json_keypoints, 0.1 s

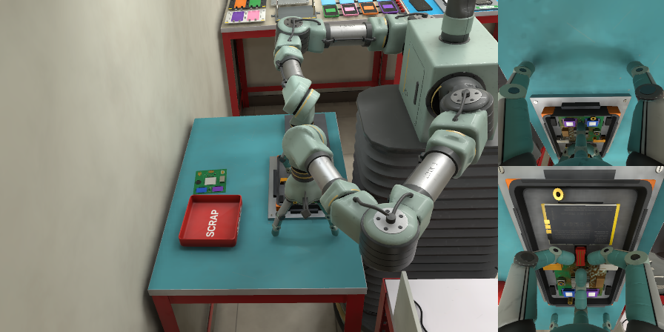R 387 99 25, 0 0 -100, -87 49 0, 22, tips 0 -19 132, 17 10 132, -17 9 132. L 387 258 25, 1 -6 -100, 86 50 -2, 142, tips 0 82 147, 71 -41 147, -73 -42 146. Base. Camera 403 1055 825, 10 -78 -62, -99 -6 -9
{"right": {"points": [387.0, 98.8, 144.7, 405.5, 88.7, 24.7, 368.6, 109.6, 24.7], "thumb": [0.0, -19.2, 132.4], "index": [16.7, 9.6, 132.0], "middle": [-16.6, 9.4, 132.1]}, "left": {"points": [385.9, 264.9, 144.4, 457.0, 298.5, 22.8, 316.9, 217.2, 26.3], "thumb": [0.0, 81.7, 146.7], "index": [70.9, -41.4, 146.7], "middle": [-72.6, -41.8, 145.8]}, "base": [0.0, 0.0, 0.000]}

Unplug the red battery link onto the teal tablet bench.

{"right": {"points": [387.6, 99.3, 144.6, 402.0, 91.4, 24.6, 373.1, 107.8, 24.6], "thumb": [0.0, -14.2, 132.4], "index": [12.7, 7.6, 132.0], "middle": [-12.6, 7.4, 132.1]}, "left": {"points": [386.0, 260.4, 135.6, 452.6, 299.2, 15.5, 319.3, 221.3, 15.6], "thumb": [0.0, 82.2, 146.5], "index": [70.7, -41.4, 146.8], "middle": [-49.7, -27.9, 152.7]}, "base": [0.1, 0.1, 0.000]}
